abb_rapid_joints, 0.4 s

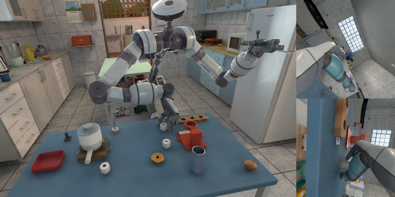R joints 68 59 -78 137 -14 -106 34, 546 -320 826, 23 -81 -54, 96 26 3, 35, tips 21 19 153, 21 96 155, 9 55 92. L joints 62 31 -10 115 83 -40 69, 738 104 1262, 1 -99 17, -100 -2 -8, 119, tips 21 13 152, 30 -130 154, 6 -130 154. Torso joints 419. Camera 1193 -757 1388, -80 42 -44, 49 87 -5
T_ROB_R: MoveAbsJ [68.1,59.0,-78.2,137.1,-14.1,-105.8,33.9], vmax, fine, tool0;
T_ROB_R: g_MoveTo 35.4;
T_ROB_R: Set_thumb [21.4,19.5,153.0];
T_ROB_R: Set_index [21.2,96.1,154.6];
T_ROB_R: Set_middle [9.0,54.5,91.6];
T_ROB_L: MoveAbsJ [61.7,31.4,-9.7,114.8,83.3,-40.3,68.6], vmax, fine, tool0;
T_ROB_L: g_MoveTo 119.0;
T_ROB_L: Set_thumb [21.4,13.5,151.9];
T_ROB_L: Set_index [29.9,-129.6,153.6];
T_ROB_L: Set_middle [5.8,-130.1,154.5];
Set_torso [419.4];

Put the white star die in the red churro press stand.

T_ROB_R: MoveAbsJ [68.3,65.5,-70.5,139.7,4.1,-95.1,42.0], vmax, fine, tool0;
T_ROB_R: g_MoveTo 35.0;
T_ROB_R: Set_thumb [20.7,19.8,153.0];
T_ROB_R: Set_index [21.4,96.9,154.5];
T_ROB_R: Set_middle [8.0,54.5,92.6];
T_ROB_L: MoveAbsJ [61.6,31.4,-9.7,114.8,83.3,-40.3,68.6], vmax, fine, tool0;
